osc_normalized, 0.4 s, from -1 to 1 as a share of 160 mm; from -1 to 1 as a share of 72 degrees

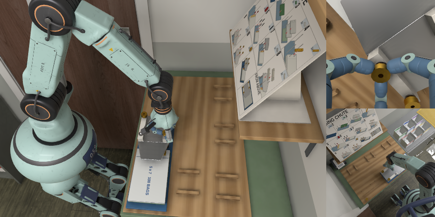R 379 0 101, 0 0 -100, -38 92 0, 20, tips 0 -18 133, 16 9 133, -16 10 133. Base. Camera 482 -574 932, -12 64 -76, 99 11 -6

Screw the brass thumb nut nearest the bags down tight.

[0.000, 0.002, -0.002, 0.003, 0.003, -0.699, 0.93, 0.000, 0.000, 0.000, 0.000, 0.000, 0.000, 0.007, -0.006, 0.000, 0.000, 0.000, 0.000]
